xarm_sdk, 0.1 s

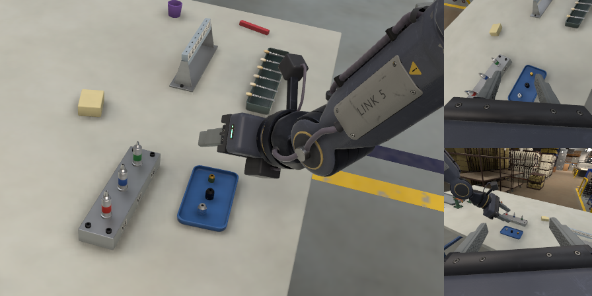R 379 -142 278, 54 83 -15, 84 -52 17, 110. L 499 123 131, 78 -14 -62, -42 -84 -34, 60. Camera 73 601 629, 53 -58 -62, -67 -73 11
right.set_servo_cartesian([378.7, -142.5, 278.2, 131.3, -76.8, 106.4])
right.set_gripper_position(850)
left.set_servo_cartesian([499.1, 123.0, 130.8, -151.4, -45.4, -47.6])
left.set_gripper_position(461)

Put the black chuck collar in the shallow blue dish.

right.set_servo_cartesian([378.7, -142.5, 278.2, 131.0, -76.8, 106.6])
left.set_servo_cartesian([496.0, 122.8, 134.4, -149.0, -47.7, -49.3])
